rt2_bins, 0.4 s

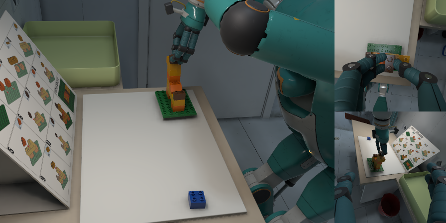R 291 -392 303, 56 73 -38, 81 -40 42, 126, tips 0 -75 146, 12 74 147, -12 74 147. L 419 -164 160, 32 1 -95, -3 -100 -3, 10, tips 0 12 145, 12 -14 146, -12 -15 147. Base. Camera 695 657 586, -25 -78 -58, -96 26 6

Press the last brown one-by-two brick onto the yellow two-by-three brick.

0 128 128 128 128 128 128 0 128 128 128 128 128 128 128 128 128 128 128 121 128 128 128 255 128 128 128 128 128 128 128 128 128 128 128 128
